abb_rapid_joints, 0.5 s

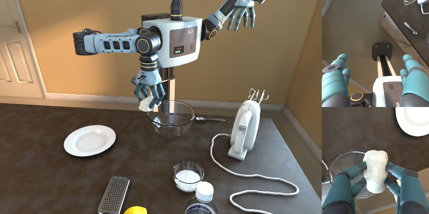R joints 44 97 -35 120 -81 96 8, 360 -402 155, 0 0 -100, -95 -32 0, 23, tips 19 -18 131, 19 22 131, -19 21 131, -19 -20 131. L joints 155 39 -114 103 -38 101 -32, 349 145 378, 0 0 -100, 0 -100 0, 112, tips 19 66 131, 19 -66 131, -19 -66 131, -19 66 131. Torso joints 727. Camera 960 -817 541, -69 54 -49, 62 79 0
T_ROB_R: MoveAbsJ [43.6,96.7,-34.5,120.2,-81.1,95.7,7.7], vmax, fine, tool0;
T_ROB_R: g_MoveTo 23.2;
T_ROB_R: Set_thumb [18.7,-17.8,130.8];
T_ROB_R: Set_index [18.6,21.7,130.9];
T_ROB_R: Set_middle [-18.6,20.7,130.7];
T_ROB_R: Set_ring [-18.6,-20.4,131.1];
T_ROB_L: MoveAbsJ [155.3,38.6,-113.6,102.5,-38.4,101.0,-31.8], vmax, fine, tool0;
T_ROB_L: g_MoveTo 111.7;
T_ROB_L: Set_thumb [18.6,66.1,131.0];
T_ROB_L: Set_index [18.6,-66.0,131.1];
T_ROB_L: Set_middle [-18.6,-66.1,131.1];
T_ROB_L: Set_ring [-18.6,66.1,131.0];
Set_torso [726.6];

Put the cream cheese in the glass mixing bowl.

T_ROB_R: MoveAbsJ [40.3,75.1,-36.8,121.2,-97.4,99.5,3.2], vmax, fine, tool0;
T_ROB_R: g_MoveTo 19.2;
T_ROB_R: Set_thumb [18.7,-16.8,131.0];
T_ROB_R: Set_index [18.6,19.1,130.3];
T_ROB_R: Set_middle [-18.6,18.3,130.0];
T_ROB_R: Set_ring [-18.6,-18.2,130.6];
T_ROB_L: MoveAbsJ [155.5,38.7,-113.6,102.7,-38.3,101.0,-31.7], vmax, fine, tool0;
